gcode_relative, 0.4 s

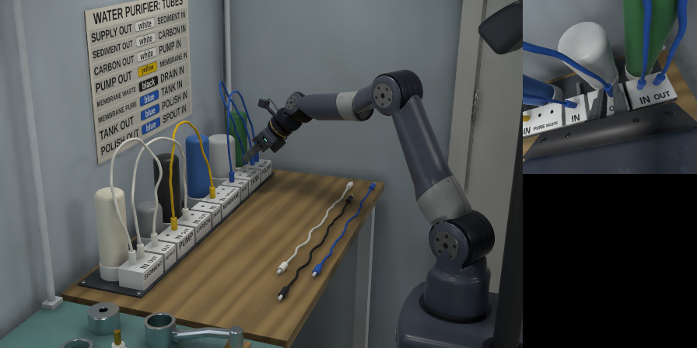R 688 -255 897, 71 -1 -71, -1 -100 1, 14. Base. Camera -53 1498 1526, 35 -87 -34, -93 -37 0

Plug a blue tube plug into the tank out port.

G91 G1 X-0.6 Y0.4 Z-0.5 A0.2 B-3.1 C0.0 S0.3
